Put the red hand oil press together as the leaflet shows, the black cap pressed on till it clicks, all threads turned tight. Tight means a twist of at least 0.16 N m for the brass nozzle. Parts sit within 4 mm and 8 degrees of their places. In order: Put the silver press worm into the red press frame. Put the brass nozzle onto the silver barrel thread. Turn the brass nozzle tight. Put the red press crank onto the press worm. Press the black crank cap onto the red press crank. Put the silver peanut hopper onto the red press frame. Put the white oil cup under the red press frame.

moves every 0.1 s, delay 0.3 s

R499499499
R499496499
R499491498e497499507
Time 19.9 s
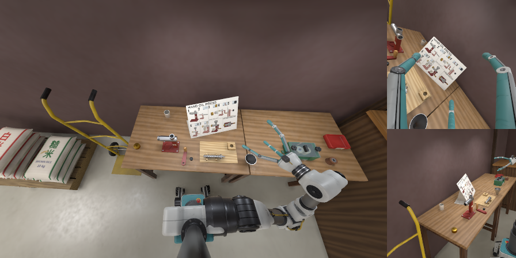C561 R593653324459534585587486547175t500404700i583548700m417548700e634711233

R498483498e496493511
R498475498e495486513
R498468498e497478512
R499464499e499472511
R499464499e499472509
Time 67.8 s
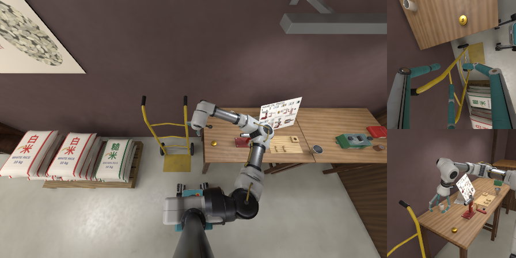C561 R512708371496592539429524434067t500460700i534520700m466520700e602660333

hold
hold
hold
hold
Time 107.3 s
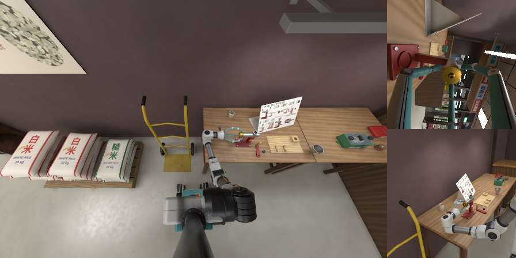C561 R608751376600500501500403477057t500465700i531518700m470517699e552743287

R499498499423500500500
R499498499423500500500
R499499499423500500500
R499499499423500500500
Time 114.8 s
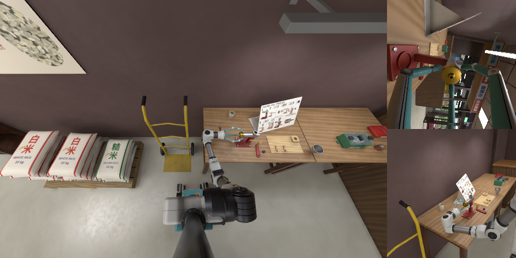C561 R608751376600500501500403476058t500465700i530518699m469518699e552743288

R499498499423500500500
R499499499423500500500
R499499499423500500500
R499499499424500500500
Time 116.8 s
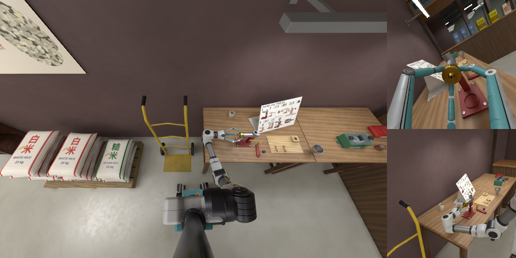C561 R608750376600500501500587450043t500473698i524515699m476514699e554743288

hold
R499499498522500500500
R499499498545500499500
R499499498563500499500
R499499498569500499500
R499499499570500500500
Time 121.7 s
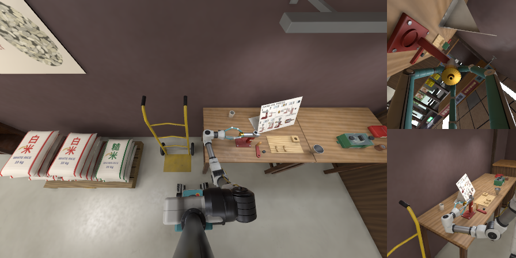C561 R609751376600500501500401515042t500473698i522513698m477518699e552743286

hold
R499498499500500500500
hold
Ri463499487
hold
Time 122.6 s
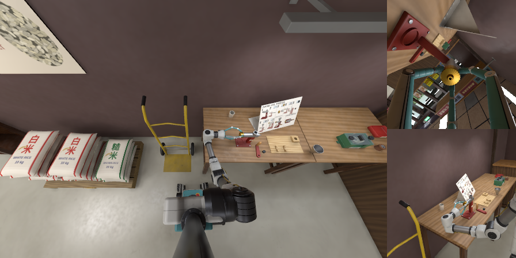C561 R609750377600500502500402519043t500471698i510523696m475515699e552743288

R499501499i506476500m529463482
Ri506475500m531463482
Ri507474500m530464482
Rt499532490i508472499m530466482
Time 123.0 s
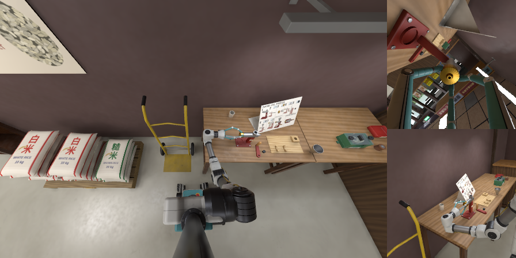C561 R609750377600500501500402519043t500469698i499524693m475514699e552743289

Rt499520495i502487499m519479491
Rt500504499i500498499m503496499
Rt500499500i499501499m499500500
Ri500501500m499500500
Rt500498500i502499500m499499500
Rt500497500i503499500m499499499
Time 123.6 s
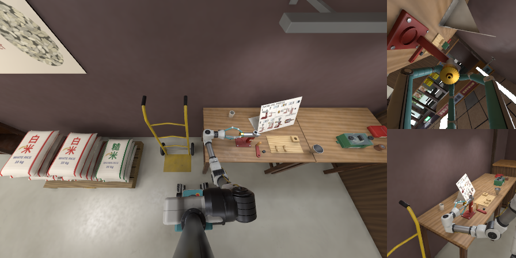C561 R609750378600500502499402518043t500468699i502524694m476514699e553743289

Rt500492501i514502503m494501500
Ri527503504m492503500
Ri534496504
Rt500501500i519493502m497502500
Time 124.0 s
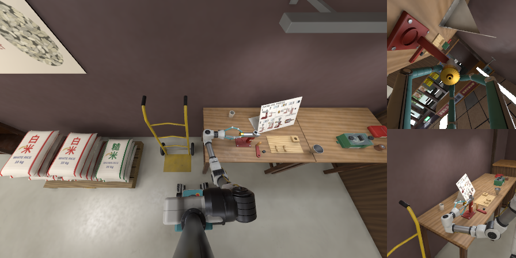C561 R609750377600500502500402519049t500466699i502527694m473517699e552743288

Ri505494501m500501500
Ri498497501
hold
hold
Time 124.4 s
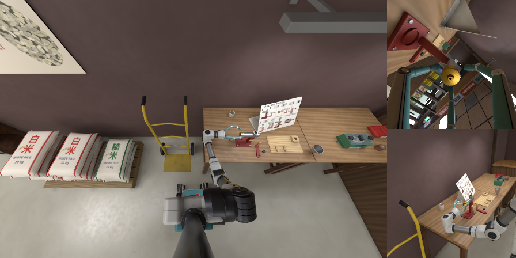C561 R609751377600500502500402519069t500459700i536523699m465520699e552743288

R488498496
R477499493
R465500488496497503500
R461502484491493506500t500503500i498498500m502499501
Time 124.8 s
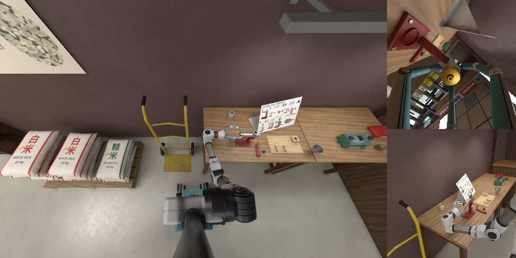C561 R609751377600500502500402519066t500461699i534520700m466520699e552743288

R467503476482488511500t500505500i496497500m504498501
R478503468474483514500t500505500i496497500m504497500
R490501464467479514500t500505500i495497500m505497500
R501499463463477511500i496498499m504497499
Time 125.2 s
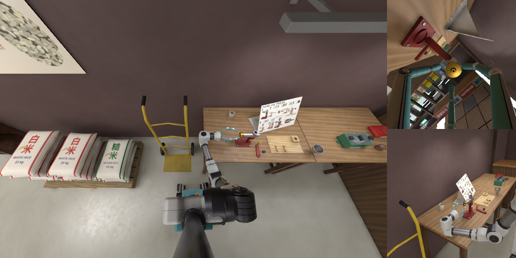C561 R599751373600504506503403525064t500462699i533519700m467520700e548744284

R510496466460476507500t500512497i485491496m515491496
R516494469459476504500t500503499i497498499m503498499
R522493471459476501500t500498501i503502501m497502501e528504460
R526492473459475499500t500494502e534502467
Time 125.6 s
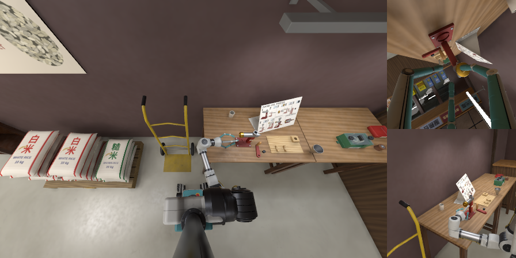C561 R595754364594525523507420559050t500468699i527515699m473516699e547750264

R531492475459474498500e540500472
R534492477459474497500e543498477
R537492479460473496500e549495481
R540493480460473495500e554492485
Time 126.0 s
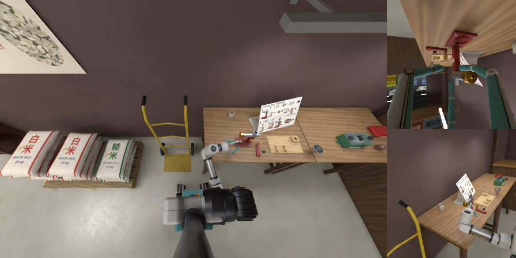C561 R602753356585540533487455588049t500469700i527515699m473515699e555751249

R542494482461472496500e559488488
R544495484461471496500
R544497486462470498500
R545498487463469499500
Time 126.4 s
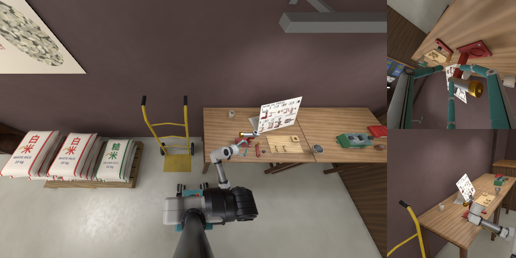C561 R614752350576553537457498590050t500469700i527516699m473516699e570750242

R545501488464468501500
R545502490465467503500
R544505492466467507500
R543507494467467510500
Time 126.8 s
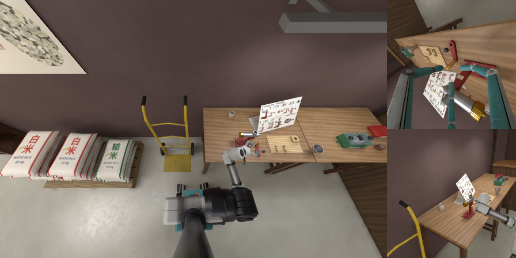C561 R628753345565567536431534564050t500469700i527516699m473516699e591744239

R540511496468466514500
R538512498470466517500e547463515
R533514500473468520500e542463520
R528514502477471522500e546453521
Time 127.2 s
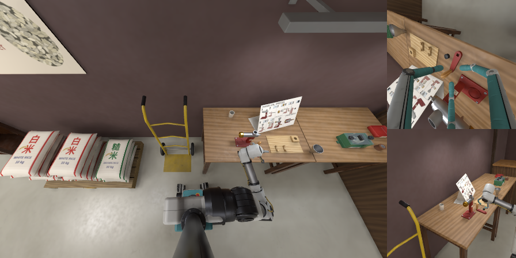C561 R642757342548583528412544518050t500469700i527516699m473516699e612733239

R522513504481476522500e548445520
R518510504485481520500e541448521
R513508504490487516500e526463520
R508505503493491512500
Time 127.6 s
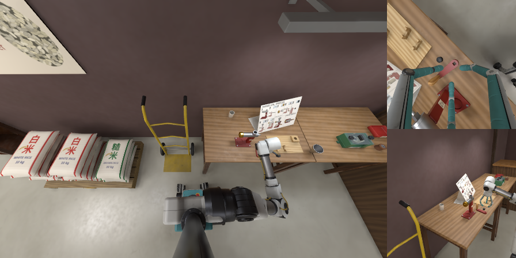C561 R651763342521597512406523474050t500469700i527516699m473516699e626720244

hold
hold
R499499499500499501500
R499499499
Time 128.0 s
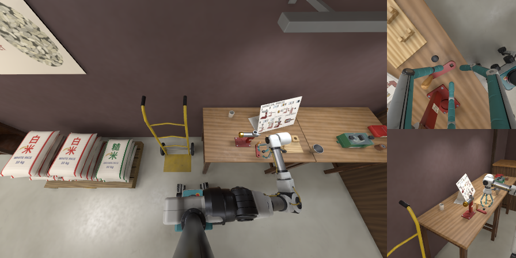C561 R654766342503600502409504459050t500469700i527516699m473516699e637706251

hold
hold
hold
R498509501500500498500t500497500i503502500m497501500
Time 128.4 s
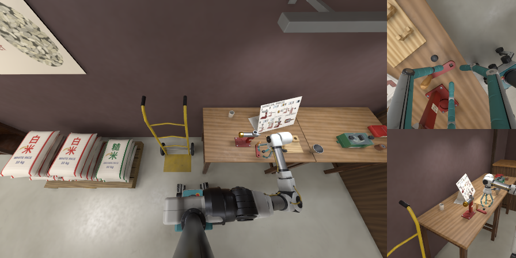C561 R654766343500600500410501457050t500469700i527516699m473516699e637705252

R497520503499500497500
R497531504499500496500i502501500
R498537503
R499539500
R499538499
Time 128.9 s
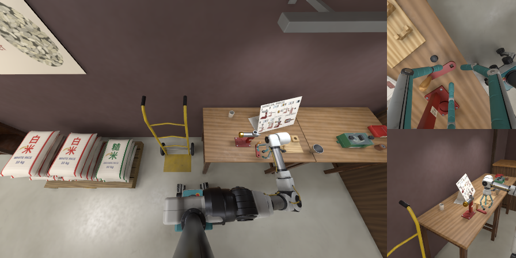C561 R654770343502600500410502457055t500466700i529517699m470517699e637706252

R499532499
R498525499
R499515499
hold
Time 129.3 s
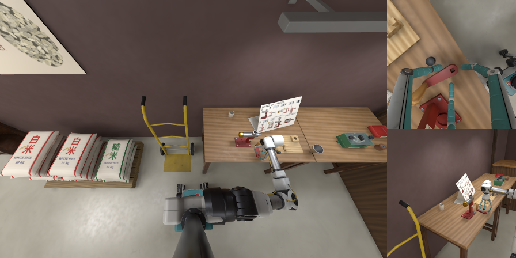C561 R654783344504600499410503457055t500466700i530517699m470517699e635709253

hold
Rt500503500i498499500m502499500
Rt500505500i496498500m504498500
Rt500505500i496498500
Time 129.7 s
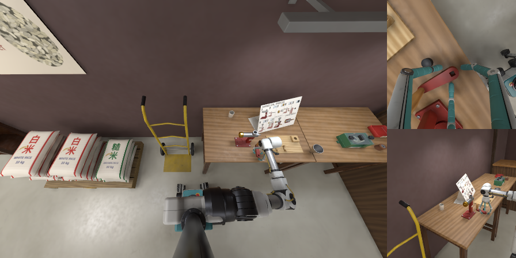C561 R654789344504600500410503457055t500466700i530517699m470517699e633711254

Rt500505500i496498500m504498500
Rt500505500i496498500m504498500
Rt500505500i496498500
Rt500505500i496498500m504498500
Rt500505500i496498500
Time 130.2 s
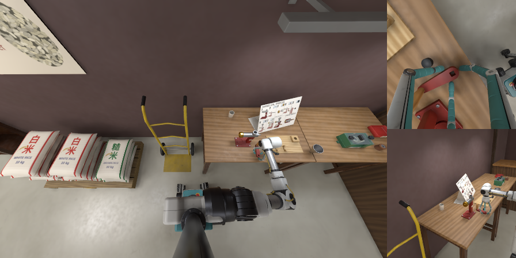C561 R654789344504600500410503457046t500472700i525515699m473515699e633711253

Rt500505500i496497500m503498500
Rt500505499i495496499m505497499
Rt500515495i482489493m519489494
Rt500524491i470482487m531482488
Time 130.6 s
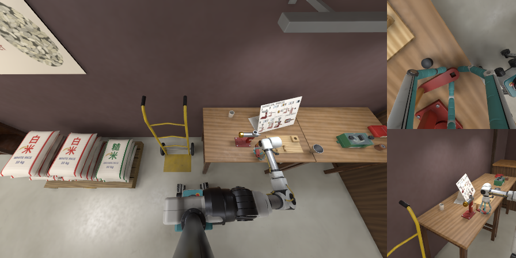C561 R654789344504600500410504457036t500478700i521513700m477513699e634711254

Rt500527489i468481485m535480485
Rt500525490i471482487m534478485
hold
Ri471483487
Rm533477485
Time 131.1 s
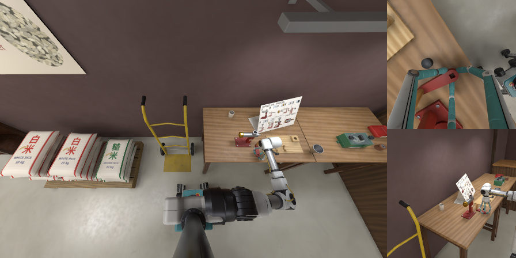C561 R654789344504600500410504457030t500482698i517511698m479514699e633711253

hold
hold
R499490499e500501501
R498480499m533476484
R494466496501501502500
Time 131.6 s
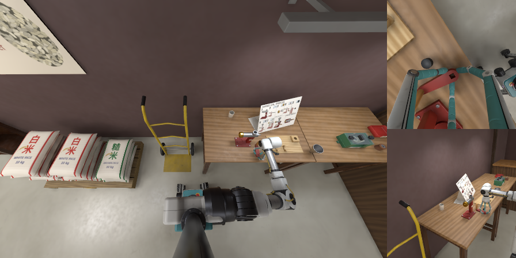C561 R654789344504600500410503457030t500482698i517511698m479514699e633711253

R488457491501503506500i472484488m534476484
R474455482503508515500
R459459473503513524500e499500471
R446464470503518531500e500498465
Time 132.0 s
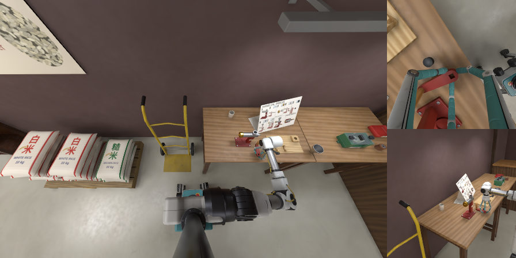C561 R654786344504600499410503457029t500482698i516511697m478513699e634710253

R440466471501522533500i474485489m534477484e502492464
R438469478497524532500e501494470
R439472484494524529500e495502479
R446478491493522525500e491510488
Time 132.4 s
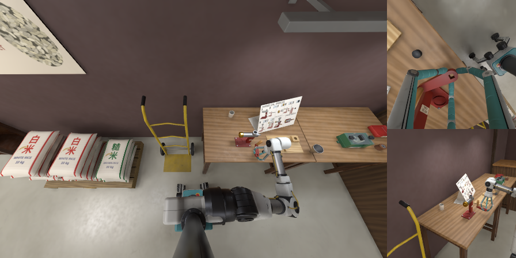C561 R641771337482598504406484468029t500481698i515511697m477513699e634709244

R454483495492519520500
R465487498493514515500e495507496
R475491499494510511500e499501498
R485494500e502497499
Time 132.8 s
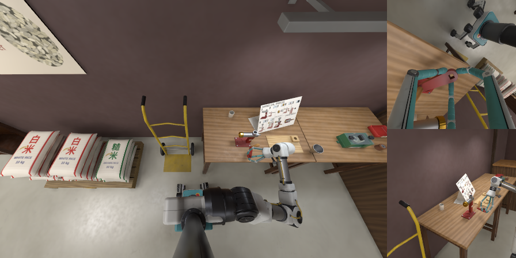C561 R620762332453588508412453494029t500481698i515511697m477512699e633709236

hold
Rt499524491
Rt499524492i476484490m535479485
Rt499524491
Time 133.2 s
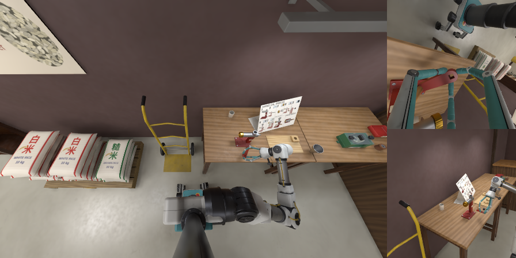C561 R611758331443581509419442509029t500481698i514511697m477512699e632711235

hold
Rt499525491i477484490m536478483 B500498500
Rt499525491 B500493500
Rt499525491 B501485500
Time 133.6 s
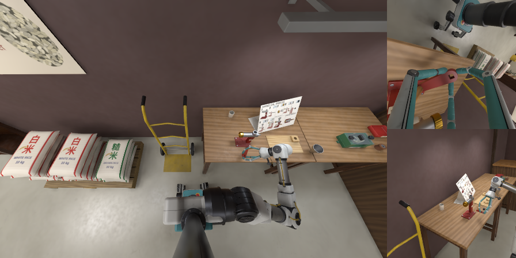C561 R610758331441580509420441511029t500481698i515511697m477512699e632711235

Rt499525491 B501476500
Rt499525491i477485491 B502468500
Rt499525491 B502461500
Rt499525491i478485491m536478483 B503455500
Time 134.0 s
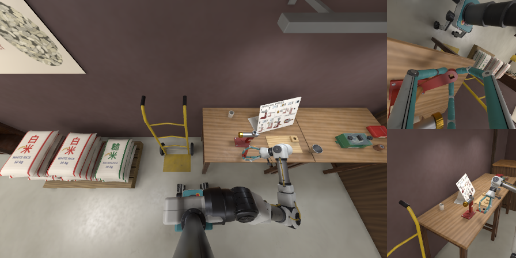C561 R611757331442581509420441511029t500481698i515511697m477512699e635711235

Rt499525491 B503450500
Rt498525491 B503446500
Rt498525491i478485491 B503442500
Rt498525491m537477482 B503439500
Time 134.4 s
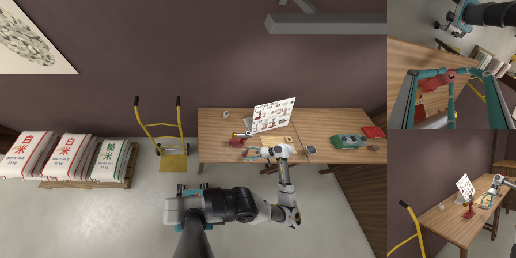C561 R612758331441580509420441511029t500481698i515511698m477512699e638710235

R498498499t498525491i479485491 B503437500
Rt498524491 B503437500
Rt498524492i479485492m536477483 B503437500
Rt498524491i479486492 B503438500
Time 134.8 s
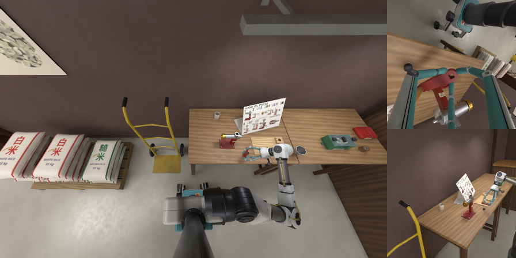C561 R611758331441580509420441511029t500481698i515511698m477513699e638710235

Rt498525491m537477482 B503441500
Rt498525491 B503445500
Rt498525491 B503450500
Rt498525491i480486492m536477482 B503455500
